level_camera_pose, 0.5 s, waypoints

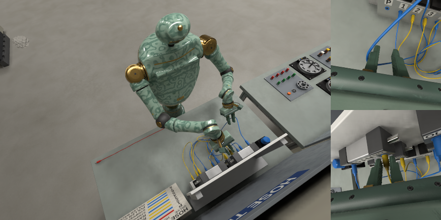R 295 850 221, 59 72 -36, -79 44 -43, 17. L 386 966 451, 28 79 -54, -89 0 -46, 26. Base. Camera 1132, -6 86 50, 100 6 0
R574712305559572464421544457017 L596742363528579446411500454026 B500500500

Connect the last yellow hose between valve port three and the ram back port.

R570711311559572464421543456026
